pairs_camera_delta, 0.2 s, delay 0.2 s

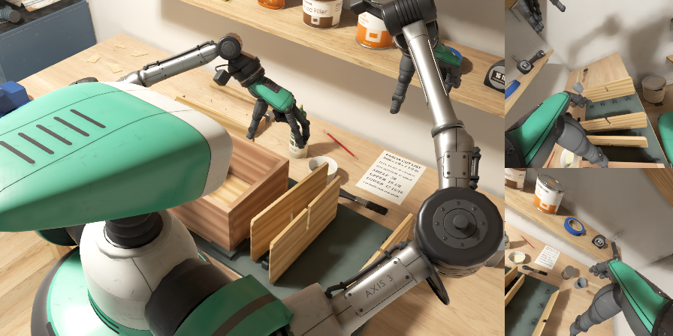R 293 -132 947, 0 75 66, 75 -44 50, 96, tips 15 -12 123, 21 106 124, 4 106 125, -13 107 122, -28 104 102. L 52 -66 1158, 2 84 55, -95 -16 28, 96, tips 15 12 123, 23 -106 124, 6 -106 125, -10 -40 66, -21 -39 60. Base. Camera 1062, 0 -75 -66

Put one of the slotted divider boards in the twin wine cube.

R: position x=+0 y=+0 z=+0 | L: position x=+45 y=+50 z=-23 rotation rx=+6.5 ry=+12.6 rz=+10.1 thumb thumb_x=+0 thumb_y=+0 thumb_z=+0 index index_x=+0 index_y=+0 index_z=+0 middle middle_x=+0 middle_y=+0 middle_z=+0 ring ring_x=+0 ring_y=+0 ring_z=+0 little little_x=-1 little_y=+0 little_z=+1 | base forward=+0 left=+0 turn_left=+0.0
